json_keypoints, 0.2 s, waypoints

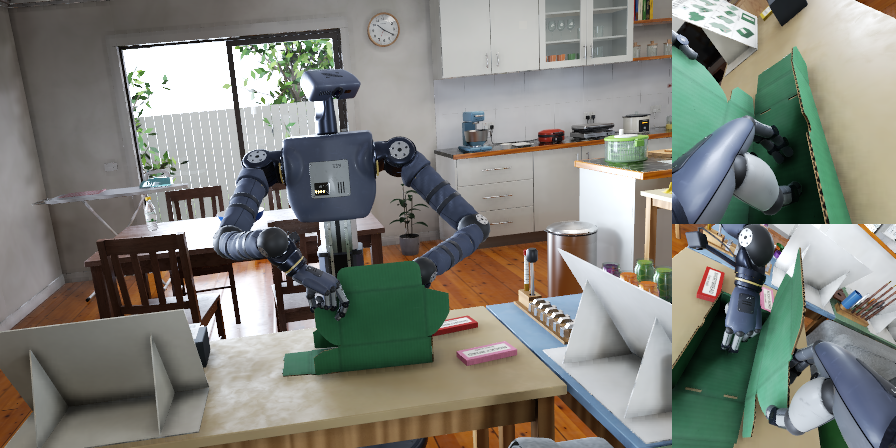R 586 -5 162, -9 3 -100, 19 98 1, 36, tips 16 21 125, 24 73 125, 6 72 125, -10 40 67, -21 39 60. L 484 138 17, 1 0 -100, -35 94 0, 31, tips 16 -21 124, 24 -68 125, 6 -66 125, -10 -42 57, -22 -42 52. Base. Camera 1851 113 659, -98 -6 -21, -4 99 -9
{"right": {"points": [597.7, -7.9, 281.9, 581.1, -32.1, 162.2, 591.6, 23.0, 162.7], "thumb": [15.9, 21.2, 125.0], "index": [23.6, 72.7, 125.3], "middle": [6.2, 72.1, 124.9], "ring": [-9.9, 40.4, 66.7], "little": [-21.1, 38.9, 60.0]}, "left": {"points": [483.0, 137.8, 136.8, 474.7, 162.2, 16.9, 492.6, 114.0, 16.8], "thumb": [15.6, -20.7, 123.8], "index": [23.7, -67.9, 124.7], "middle": [6.1, -66.5, 124.8], "ring": [-10.3, -42.4, 57.2], "little": [-21.6, -41.6, 51.7]}, "base": [0.0, 0.0, 0.000]}

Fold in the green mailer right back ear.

{"right": {"points": [598.4, -10.8, 279.6, 578.3, -30.8, 159.8, 595.8, 21.1, 160.8], "thumb": [15.3, 21.5, 125.1], "index": [23.6, 71.8, 125.2], "middle": [6.2, 71.6, 124.9], "ring": [-9.9, 40.0, 66.4], "little": [-20.8, 38.9, 60.1]}, "left": {"points": [481.2, 139.6, 117.3, 474.9, 156.9, -2.7, 487.5, 122.6, -2.8], "thumb": [15.4, -28.6, 122.9], "index": [22.8, -65.9, 124.8], "middle": [6.1, -66.6, 124.2], "ring": [-10.3, -42.4, 57.7], "little": [-21.4, -41.5, 52.2]}}
